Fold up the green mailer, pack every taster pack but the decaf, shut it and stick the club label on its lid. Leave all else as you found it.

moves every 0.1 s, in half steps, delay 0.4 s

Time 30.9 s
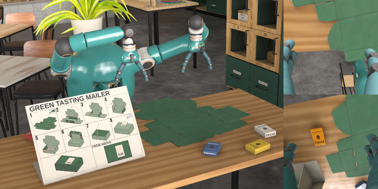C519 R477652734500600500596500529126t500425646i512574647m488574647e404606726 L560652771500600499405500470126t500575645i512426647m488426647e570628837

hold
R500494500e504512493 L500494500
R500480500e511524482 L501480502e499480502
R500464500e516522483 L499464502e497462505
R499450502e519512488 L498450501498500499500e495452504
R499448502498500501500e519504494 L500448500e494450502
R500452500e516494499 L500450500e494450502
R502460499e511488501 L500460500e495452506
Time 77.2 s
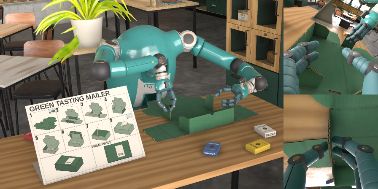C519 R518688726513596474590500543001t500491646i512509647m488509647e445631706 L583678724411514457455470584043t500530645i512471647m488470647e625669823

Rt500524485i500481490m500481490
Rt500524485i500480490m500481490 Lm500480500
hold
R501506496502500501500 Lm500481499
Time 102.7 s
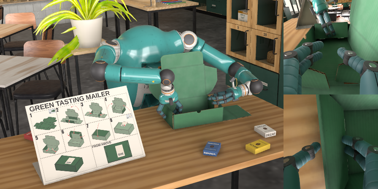C519 R521694719502591541596487523040t500474646i512528647m488534647e446632706 L574681733405514472473511596026t500522645i512479646m488477647e622675824

R496508499499500502500t500525489i500473492m500476494
Rt500526488i500471492m500475494
Ri500473492m500478494
R500500500500500500500 L500500500500500500500
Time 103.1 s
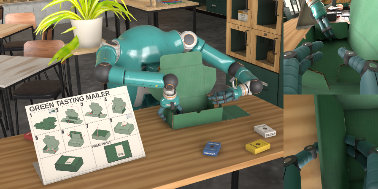C519 R520697719497590544597491524039t500477645i512531646m488535647e448633706 L574681733405514472473512596027t500522645i512478647m488478647e622675824

hold
hold
hold
hold
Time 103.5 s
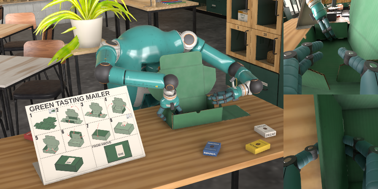C519 R519697719496590544597492524035t500478644i512529646m488531647e449633706 L574681733405514472473512596027t500523645i512478647m488478647e622675824

R499502498 L500502500
R497502497 L502504499
R494502495498500499500
R493502498 Lm500501499
R493502498
L500502500502500501500
R496502499
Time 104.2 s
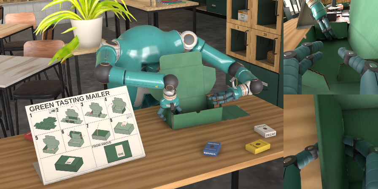C519 R519697719496590543597492524034t500479644i512529646m488531647e448633706 L575681733405514471473512596027t500523645i512478647m488478647e622675824

R496502499
R496504499501500498500
R498504499501502496500t500523491m500479494 Lm500500501
R498504499500504494500
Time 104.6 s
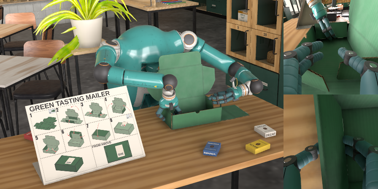C519 R518697719496590543597492524034t500479644i512529646m488531647e447633706 L575681733405514472473511596027t500523645i512478647m488479646e622675824

R498504499502504491500
R497504497503504489500
R497504497503506489500t500522492m500477493
R498504499502504491500
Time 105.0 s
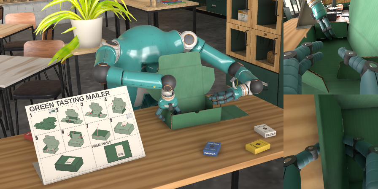C519 R518697719499590543597490523034t500480643i512529646m488532647e446634706 L575681733405514472473511596027t500523645i512478647m488478647e622675824

hold
hold
R502504499497498505500t500524489i500469489m500471490
R502504499497494511500t500525489
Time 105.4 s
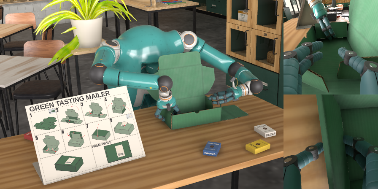C519 R517697718505589545597484520034t500480643i512529646m488533647e442635707 L575681733405514472473511596027t500523645i512478647m488478647e622675824

R500504500499498502500m500471489
R498504499503504489500t500526488m500472490
R498504499505508482500 L498502501m500501499
R498502499505508482500
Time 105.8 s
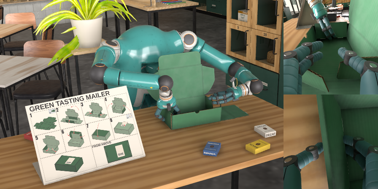C519 R517697718500590544597489523033t500481643i512528646m488532647e445634706 L575681733405514472473511596027t500523645i512478647m488478647e622675824

R499502498
R499502498500504494500t500524490i500469488m500470489
hold
hold
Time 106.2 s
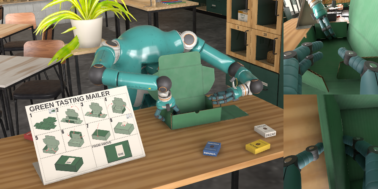C519 R517698718509588546596481519032t500481643i512529647m488533647e440635707 L575681733405514472473511596027t500523645i512478647m488478646e622675824

R500500500500500500500 Lm500501500
hold
hold
hold
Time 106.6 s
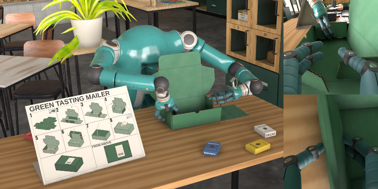C519 R517697718510588546596479518032t500481643i512528647m488533647e439636707 L575681733405514472473511596027t500523645i512478647m488478646e622675824

R499504498500502500500t500521491i500475491m500476492
R501504498499500502500t500509497i500489497m500489498 Lm500501501
Rt500499500i500501500m500501500
hold
R502504499t500501500i500499500m500499500 L500500500
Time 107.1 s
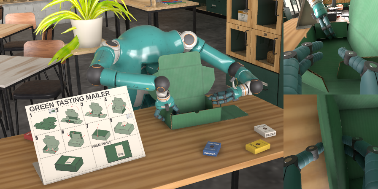C519 R517697718509588546596480519032t500481643i512527647m488532646e439635707 L575681733405514472473511596027t500523645i512478647m488478646e622675824

R506500500499500502500t500497502i500498500m500499500
R509498502501500502500t500501501i500495499m500495499
R509496503502502499500t500507499i500492499m500492499 Lm500501499
R509500503501502498500t500511496i500492498m500491498 L500500500
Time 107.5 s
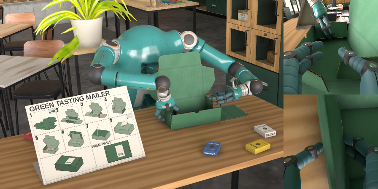C519 R517697718508589545596481519037t500478643i512530647m488535647e440635707 L575681733405514472473511596028t500523645i512478647m488477647e622675824

R509502503500500500500t500510497i500494499m500494499 Lm500501499
R509502502495494512500t500507498
R509500502494490521500t500504499i500497499m500498500
R507500502494492516500t500502500i500498500 L502500499
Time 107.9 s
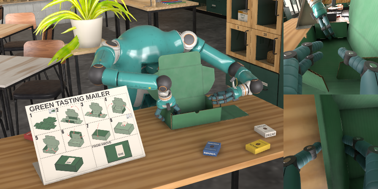C519 R519696719508589546597482519037t500477645i512528647m488533646e442635707 L575681733405514472473511596027t500523645i512478647m488478647e622675824

R502502501t500502500i500499500m500500501 Lm500499500
Rt500502500i500500501
Rt500501499
Rt500501500
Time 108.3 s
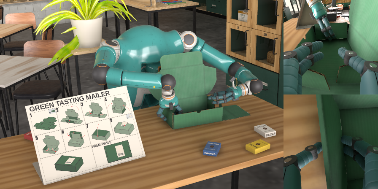C519 R520697719498590543597491523034t500478645i512526646m488532646e449634706 L575681733405514472473511596027t500523645i512478647m488479646e622675824

Rm500499500
Rt500501500
R498502499t500508497i500495499m500496499
R496504499t500518493i500487496m500488497 Lm500499501
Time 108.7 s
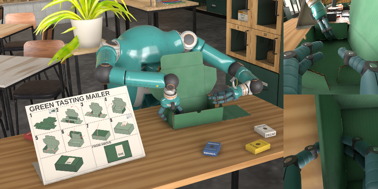C519 R520697719497590543597492524037t500477645i512528647m488533647e449634706 L575681733405514472473511596027t500523645i512478647m488479646e622675824

R493504498t500526488i500479494m500480495
R495502497t500525488i500478493m500479494
R496500499t500523489i500477493m500479494
R496500499i500477492m500479494
Rt500520491
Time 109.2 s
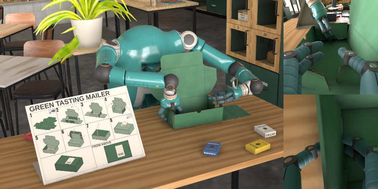C519 R519697719496590543597493524030t500482644i512526646m488530646e449634706 L575681733405514472473511596027t500523645i512478647m488478647e622675824

R495500497
Lm500501499
hold
R498500501501500498500
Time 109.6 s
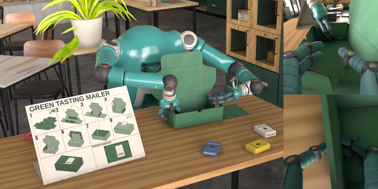C519 R518698719496590543597493524021t500487642i512523646m488527646e448634706 L575681733405514472473511596028t500523645i512478647m488477647e622675824

R498500499
R498500499501502496500
R498500499502504491500
R498500499503504489500
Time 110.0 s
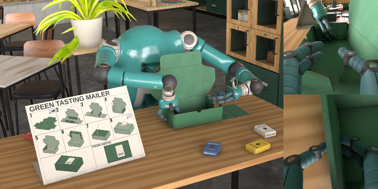C519 R518698718496590543597493524021t500487642i512523646m488527646e447634706 L575681733405514472473511596027t500523645i512478647m488478646e622675824

R498500499503506489500
R500500500503506491500
Lm500499500
hold
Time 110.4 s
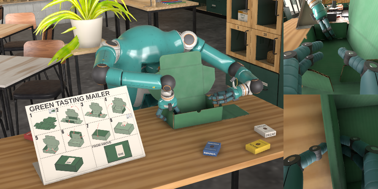C519 R517698718501590544597488522020t500488642i512523646m488527646e444635706 L575681733405514472473511596027t500523645i512478647m488478646e622675824

hold
Lm500500501
R498500501
R496498501
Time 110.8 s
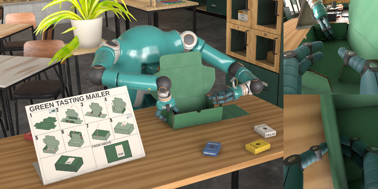C519 R517698718506589545597483519020t500488642i512523646m488527646e441636707 L575681733405514472473511596027t500523645i512478647m488478646e622675824

R495498504 Lm500501500
hold
hold
Lm500501499
R500498500501500498500t500517491i500477491m500480493
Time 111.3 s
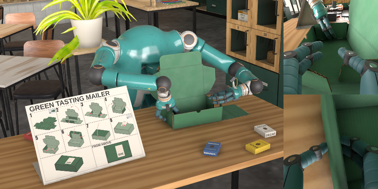C519 R517698719506589545597483519020t500488642i512523646m488527646e441636707 L575681733405514472473511596028t500523645i512478647m488477647e622675824

R502498499499498502500t500521488i500474489m500476491 Lm500501499
R502498499497494511500t500522488i500473489m500475491 Lm500501500
Rt500524487i500472488m500474490
R500500500501500498500i500473489m500475491 Lm500500501
R498500499502506487500 Lm500499500
R498500499503508482500e463500503
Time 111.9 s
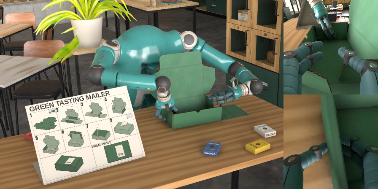C519 R517698719504590544597485521019t500488642i512522646m488526646e443635707 L575681733405514472473511596027t500523645i512478647m488478646e622675824

R498500499504506486500
L500500500
Rt500521489i500472488m500475490
hold
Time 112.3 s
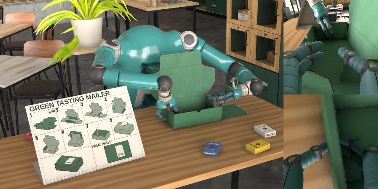C519 R517698719507589545597483519017t500489641i512522646m488525646e439636707 L575681733405514472473511596027t500523645i512478647m488478647e622675824

hold
R500500500499500502500t500511495i500485495m500487496
R501500502499498504500t500501500i500500501m500500501
R501500502499498502500t500499500i500501500m500501500
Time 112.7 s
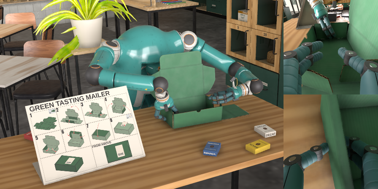C519 R517698719511588546596479517017t500490641i512522647m488525647e438636707 L575681733405514472473511596027t500523645i512478647m488478646e622675824

R500500500t500498499i500502499m500502499
R502498499499498502500t500498499i500502499m500502499
R506496500t500492501i500502499m500502499
R509494502500500500500t500489502i500502499
R507492502501502498500t500487503
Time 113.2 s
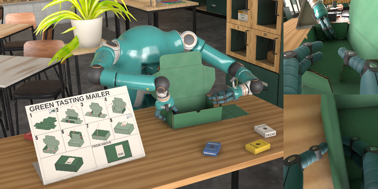C519 R517698719509589545596481519024t500487642i512526648m488529648e439635707 L575681733405514472473511596027t500523645i512478647m488478646e622675824

R507496502t500490503
R507502502501500502500t500496502m500500499
R507504502497494511500t500506499i500495499m500495499
R507502502494490521500t500515496i500490498m500489498
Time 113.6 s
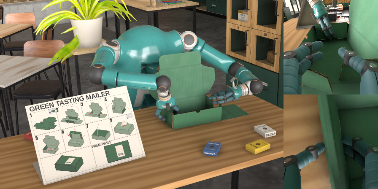C519 R518697719508589545596482519036t500477643i512528647m488533647e441635707 L575681733405514472473511596027t500523645i512478647m488478646e622675824

R504500501494492516500t500522493i500485496m500483497 Lm500501500
Rt500517494i500488497m500487497
Rt500511497i500491498m500490498
R500500500t500505499i500495499m500494499
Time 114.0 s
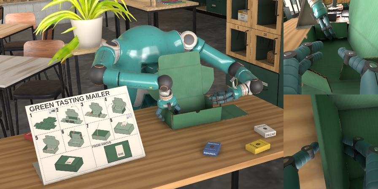C519 R519697719502590544597487522040t500472645i512527646m488532646e447634706 L575681733405514472473511596027t500523645i512478647m488478646e622675824

Rt500506499i500493499m500492499
R498502501t500515494i500487496m500485496
R496502499t500525489i500480493m500478493
R493500498 Lm500499500
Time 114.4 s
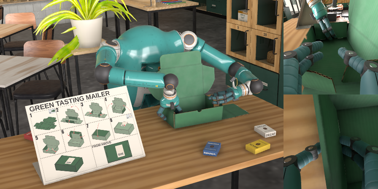C519 R519697719497590543597492524029t500479644i512523645m488528646e448634706 L575681733405514472473511596027t500523645i512478647m488478646e622675824

R495500497t500523490i500480493m500479493
R496500499i500480493m500479493
R496500499i500480493
R496500499
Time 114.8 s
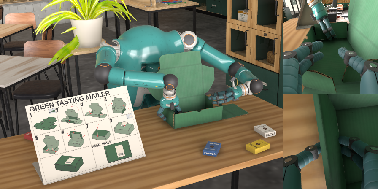C519 R519697719497590543597492524023t500482643i512520645m488524645e448634706 L575681733405514472473511596027t500523645i512478647m488479646e622675824

R496500499
R498500499
R498500499
R498500499499500498500
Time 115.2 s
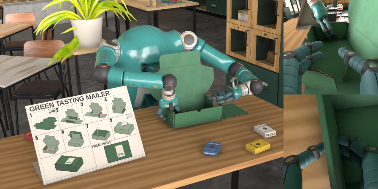C519 R518697719497590543597492524020t500484643i512519645m488523645e447634706 L575681733405514472473511596027t500523645i512478647m488478646e622675824

R498500499501502496500
R498500499502504493500
R498502499502504493500
R498502499503504491500 Lm500501500
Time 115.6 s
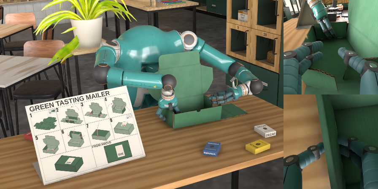C519 R517697719497590543597492524020t500484643i512519645m488523646e446634706 L575681733405514472473511596027t500523645i512478647m488478646e622675824

R498500501503506489500t500520491i500480491m500479492
R498498501502504491500
hold
Rt500519492i500479491
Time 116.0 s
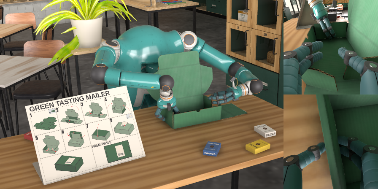C519 R517698719501590544597488522020t500484643i512519646m488523646e443635706 L575681733405514472473511596028t500523645i512478647m488478646e622675824

hold
R500500500500500500500t500521491i500477490m500477491
R502500499498496507500t500523489i500475488m500475489
R504500499498494513500t500525488i500474488m500473489
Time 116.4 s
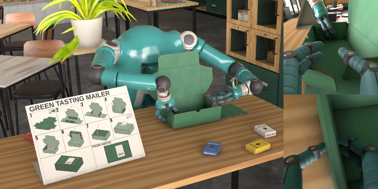C519 R517698719506589545597483520019t500485643i512519646m488523646e440636707 L575681733405514472473511596027t500523645i512478647m488478646e622675824

R502498499499498504500
R498498501502504491500
R496500499506508484500
R498498499505508482500e466504504
R499498498503506489500
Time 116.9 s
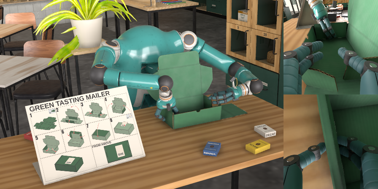C519 R517698719500590544597489523017t500485643i512517645m488521645e444635706 L575681733405514472473511596027t500523645i512478647m488478646e622675824

Lm500499500
R500502500t500523489i500474487m500474488
R500500500
Rt500517493i500480491m500480492
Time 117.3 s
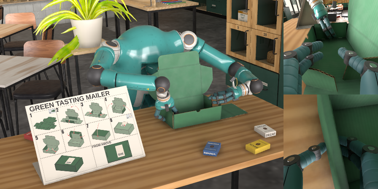C519 R517697719510588546596479518017t500486643i512518646m488522646e438636707 L575681733405514472473511596027t500523645i512478647m488478646e622674824

R502498499t500506498i500493498m500493498 L500502500m500501500
R502498501t500499500i500501500m500501500
R504498501500500500500t500498500i500502500m500502500 L500506500
R505498503t500498499i500502499m500502499 L500508500
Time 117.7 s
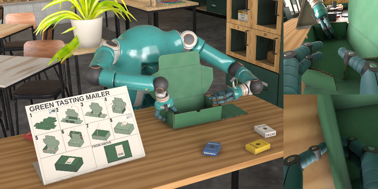C519 R517698719511588546596479517017t500486642i512518646m488522646e438636707 L575681733405514472473511596028t500523645i512478647m488477647e622674824

R507498502499498502500t500499499i500501499m500501499 L500510500m500501500
R507496502499498502500i500501499 L501514502
R506498500 L501516502m500502500
R504500501501500502500t500503499 L500516500
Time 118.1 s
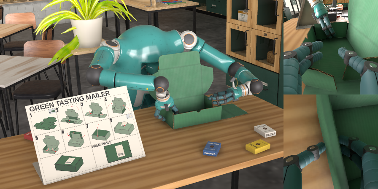C519 R517697719511588546596479518026t500481643i512522647m488526647e439636707 L575682733405514472473511596028t500523645i512478647m488477647e621675824

R504500499
Rt500505499
hold
R502500499t500506498m500498500
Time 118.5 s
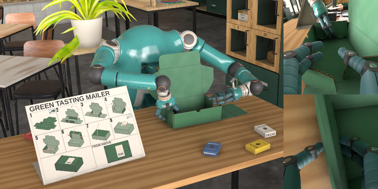C519 R518697719509589546596481519029t500479643i512523646m488527646e441636707 L575682733405514471473513595027t500523645i512478647m488479647e621675824

Lt500505500i500496500m500495500
R502500499500498500500t500507498 L500508500502500501500t500507500i500494500m500492500
Rt500507498 L501500502500500500500m500491500
R503500497498496501500 L501492502m500492500
R501500498499496502500t500506497i500499500m500497499 L497486505503498503500
R499500498501496502500t500505498 L491488511503496503500m500499500
